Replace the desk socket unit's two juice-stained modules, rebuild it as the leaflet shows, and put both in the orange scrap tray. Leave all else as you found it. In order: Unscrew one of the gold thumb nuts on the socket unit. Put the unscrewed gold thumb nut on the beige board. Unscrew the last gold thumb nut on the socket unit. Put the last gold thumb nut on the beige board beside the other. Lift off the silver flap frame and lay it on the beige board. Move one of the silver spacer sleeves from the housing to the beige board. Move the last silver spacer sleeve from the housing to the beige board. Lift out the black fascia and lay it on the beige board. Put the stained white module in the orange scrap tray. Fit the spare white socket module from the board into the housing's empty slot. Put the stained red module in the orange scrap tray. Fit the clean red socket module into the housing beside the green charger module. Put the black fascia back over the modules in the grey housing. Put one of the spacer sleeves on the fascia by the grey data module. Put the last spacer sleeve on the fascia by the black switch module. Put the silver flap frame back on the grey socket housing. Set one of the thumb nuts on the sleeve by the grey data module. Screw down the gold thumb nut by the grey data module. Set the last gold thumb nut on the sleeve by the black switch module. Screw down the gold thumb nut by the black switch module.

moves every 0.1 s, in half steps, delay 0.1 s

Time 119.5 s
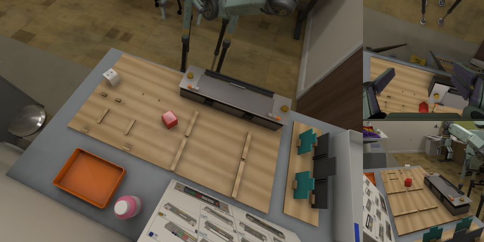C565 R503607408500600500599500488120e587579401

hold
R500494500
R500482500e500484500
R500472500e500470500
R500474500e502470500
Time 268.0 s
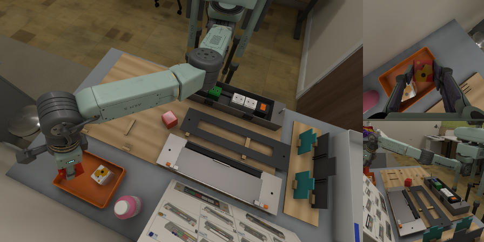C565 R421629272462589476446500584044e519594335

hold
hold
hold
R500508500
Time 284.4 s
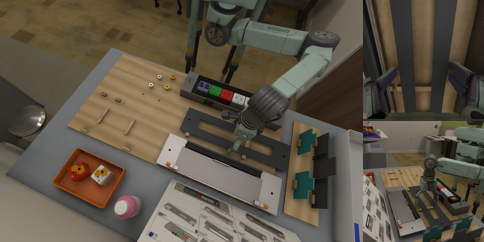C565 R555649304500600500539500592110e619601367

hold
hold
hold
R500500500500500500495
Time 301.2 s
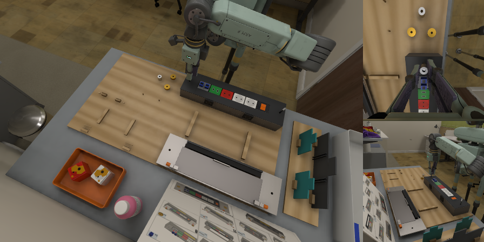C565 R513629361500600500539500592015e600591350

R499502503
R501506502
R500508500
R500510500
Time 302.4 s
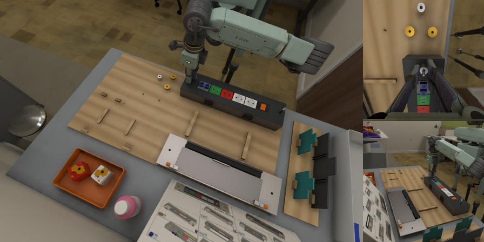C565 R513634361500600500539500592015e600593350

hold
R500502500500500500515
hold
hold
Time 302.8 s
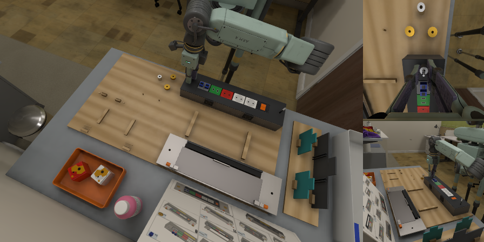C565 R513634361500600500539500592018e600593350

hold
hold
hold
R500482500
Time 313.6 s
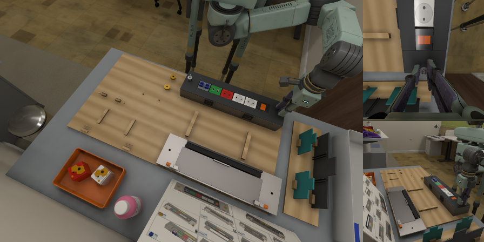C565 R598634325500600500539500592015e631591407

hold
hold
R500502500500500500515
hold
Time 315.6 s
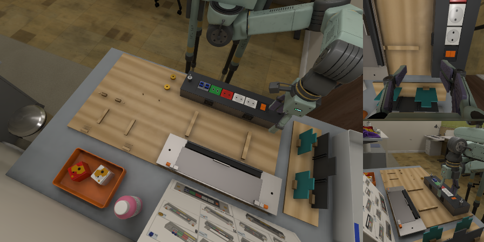C565 R580624309498600496539504592081e625585390

R425524437494500502534
R425524437494500502500
R425524439494500502500
R427524438494500502500
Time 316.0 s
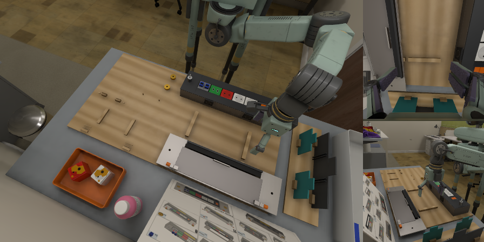C565 R564629296497600494539507592116e618588373

R425526437494502502500
R427526438494500502500
R427526438494500502500
R430526439494500502500
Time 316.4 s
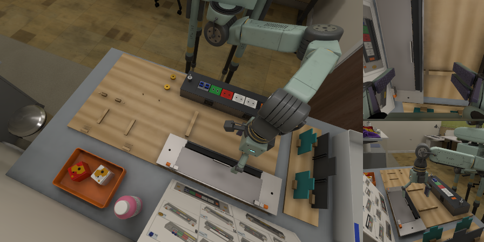C565 R548634283496600491539510592120e609590359

R443530451494500502500
R463528469494500502500
R484524485
R495518493
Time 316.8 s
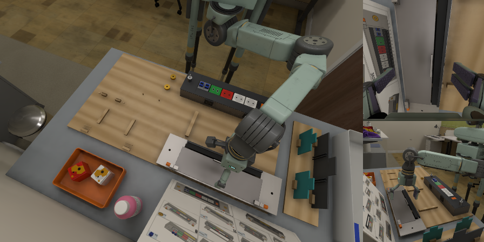C565 R537640274495599488539513591120e600592350

R502512499
hold
R500502500
hold
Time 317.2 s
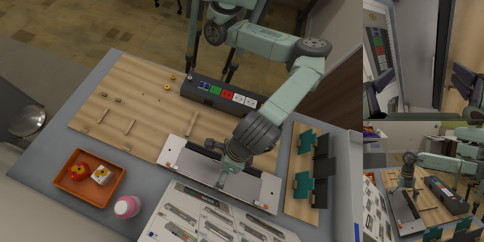C565 R537642274495599488539513591120e600594349

R500500500
hold
hold
R499508498
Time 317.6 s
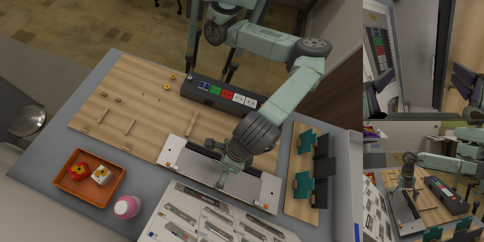C565 R537642274495599488539514591120e600594349

R499518496
R499528496498500501500
R499532496
R499530496498500501500
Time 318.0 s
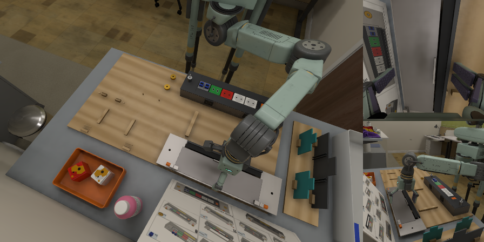C565 R537646273494599487539514591120e600595349

R499524496
R496514495
R498506494
R498502494502500499500
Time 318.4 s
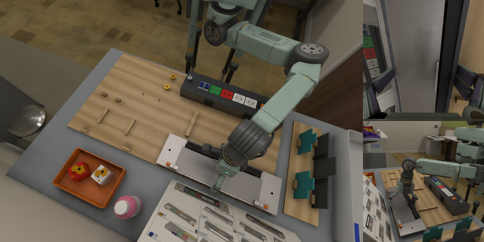C565 R537651272494599486539515591120e600598348

R499504496506500498500
R499504498507500497500
R500504500507500497500
R500504500507500497500
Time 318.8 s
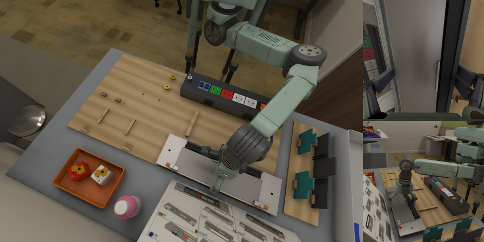C565 R537651272496599491539510592120e598598346

R500504500506500498500
R500504500504500499500
R500502500
hold
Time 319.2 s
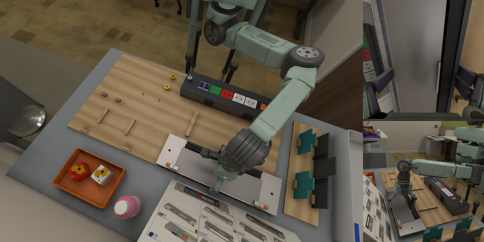C565 R537652272497600495539506592120e596598345

R500500500500500500495
hold
hold
R500500500500500500504
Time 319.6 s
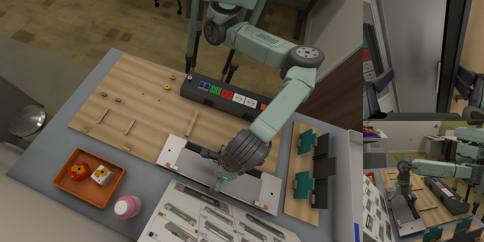C565 R537652272497600495539506592119e596598345

hold
hold
hold
hold
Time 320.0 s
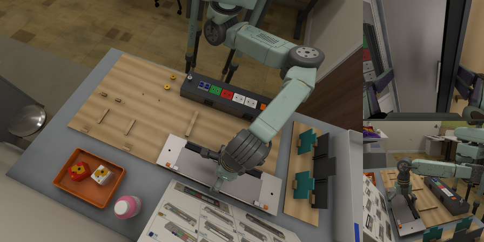C565 R537652272497600495539506592119e596598345

R500488500
R500474500
R498456501
R498446501
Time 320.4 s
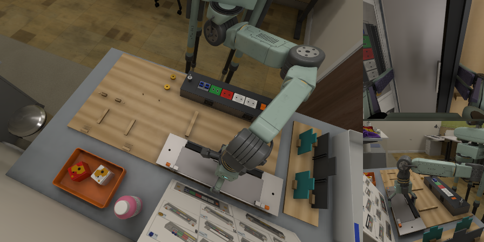C565 R537649272497600495539506592119e596597345

R500440500
R501444504
R507448525
R515456552
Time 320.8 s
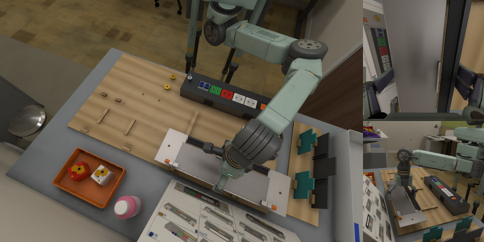C565 R537638273497600495539506592119e594592345

R521462578
R525472593500500500500
R527478599
R528478601
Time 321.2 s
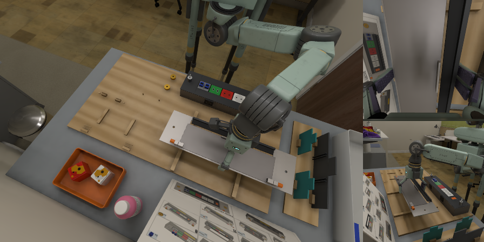C565 R541632289498600493539507592119e603588355

R528478601
R528478601
R528478603
R527478599
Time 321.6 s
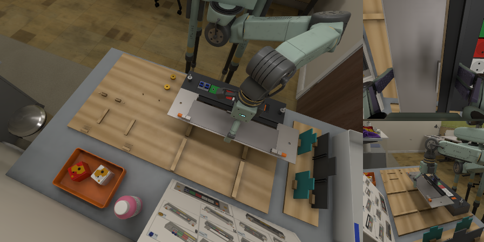C565 R547628310498600493539507592119e615585370

R527482599e537496576
R528486601e537500580
R525498595
R524512585
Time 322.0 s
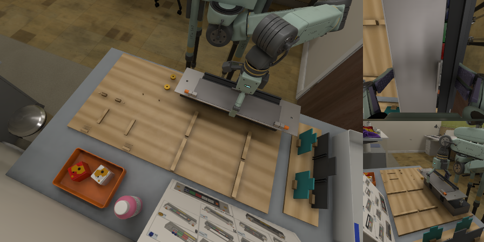C565 R552625331498600493539507592119e623585386

R517520562
R510522539
R505518518
R501514504
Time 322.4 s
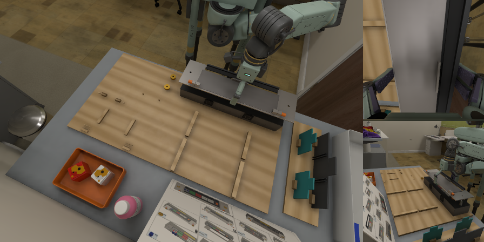C565 R556629343498600494539506592119e628589397

R500506500
hold
hold
hold
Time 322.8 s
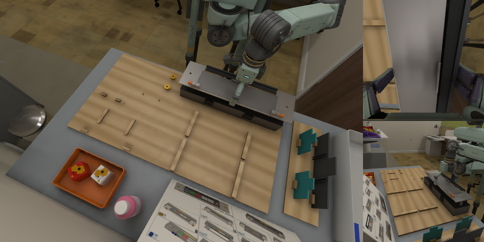C565 R556631343497600494539506592119e629590397

hold
R500498500
R500502500
R500506500
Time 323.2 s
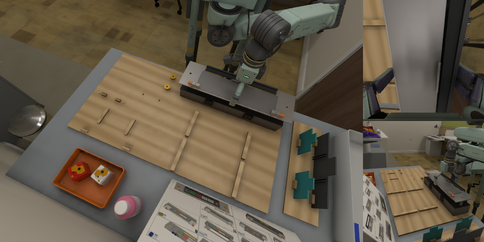C565 R556631343497600494539506592119e629591397

R500508500
R500508500
R498508501
R498508501
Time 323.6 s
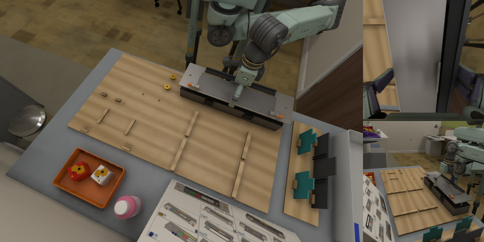C565 R556634343498600494539506592119e629591397

R499506498
R499506498
R498502501
R499500503
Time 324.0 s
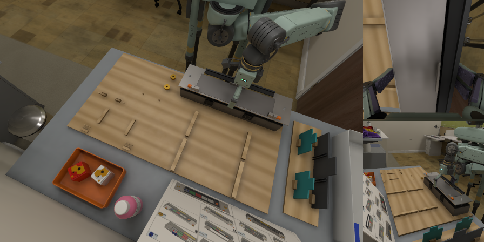C565 R555636343497600495539506592119e630592397

R501498504
R503500503
R504500499
hold
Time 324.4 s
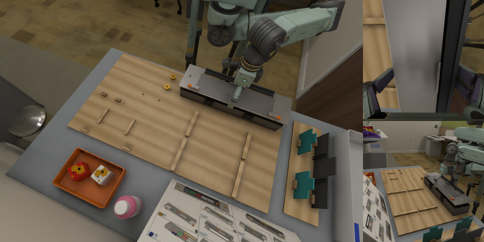C565 R556636343497600494539506592119e630593397

R499496496
R497496497
R498498501
hold
